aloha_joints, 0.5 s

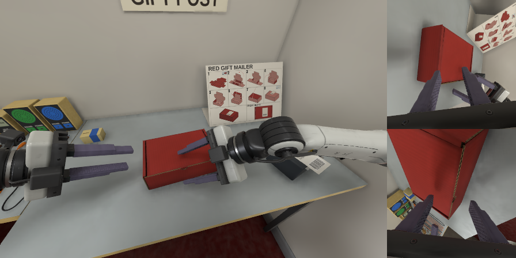R joints 75 57 -77 138 -109 49 -24, 382 -22 93, 30 68 -66, -86 -10 -50, 77. L joints -46 94 45 137 -69 31 -110, 398 141 142, 40 -75 -53, 30 -44 85, 45. Torso joints 253. Base. Head -9 40. Camera 154 -12 432, 76 -11 -64, -15 -99 0
[-0.804, 1.638, 0.789, 2.391, -1.205, 0.545, -1.926, 0.35, 1.308, 0.988, -1.344, 2.400, -1.894, 0.863, -0.421, 0.60, 0.253, 0.000, 0.000, 0.000, -0.149, 0.701]

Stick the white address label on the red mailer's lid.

[-0.679, 2.292, 0.926, 2.164, -1.137, 0.968, -1.905, 0.39, 1.402, 0.976, -1.264, 2.395, -1.748, 0.937, -0.418, 0.60, 0.253, 0.000, 0.000, 0.000, -0.149, 0.701]
